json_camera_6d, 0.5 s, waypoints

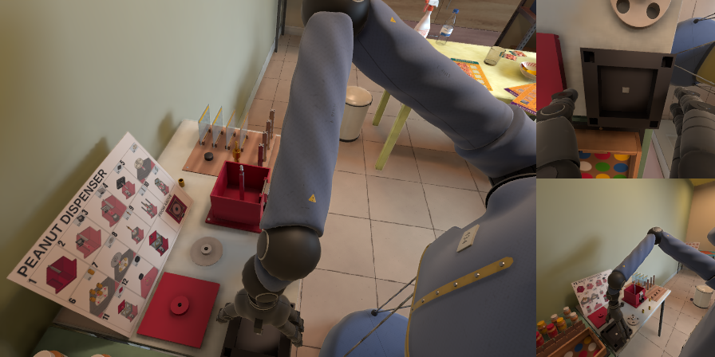R -18 338 685, -5 67 74, 98 17 -9, 152, tips 0 -92 177, 15 91 178, -15 90 178. Base. Camera 788, 5 -67 -74
{"arm": {"position": [-0.018, 0.338, 0.685], "rotation": [0.181, -0.720, 0.670, 0.982, 0.167, -0.086], "gripper": 0.152, "thumb": [0.000, -0.092, 0.177], "index": [0.015, 0.091, 0.178], "middle": [-0.015, 0.090, 0.178]}, "base": [0.000, 0.000, 0.000]}

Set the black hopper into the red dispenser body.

{"arm": {"position": [-0.019, 0.352, 0.699], "rotation": [0.182, -0.719, 0.670, 0.982, 0.169, -0.086], "gripper": 0.152, "thumb": [0.000, -0.092, 0.177], "index": [0.015, 0.091, 0.178], "middle": [-0.015, 0.090, 0.178]}, "base": [0.000, 0.000, 0.000]}
